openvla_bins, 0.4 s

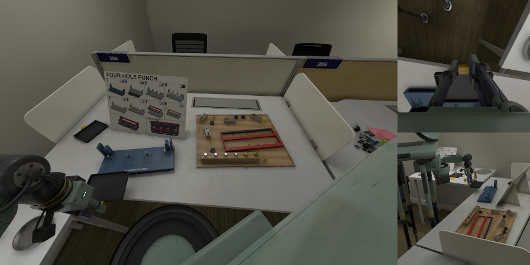R -320 235 408, 0 67 74, -99 8 -7, 23. Base. Head -28 48. Camera 544, 0 -67 -74

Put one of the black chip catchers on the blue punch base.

128 133 133 128 128 128 31 128 128 128 128 128
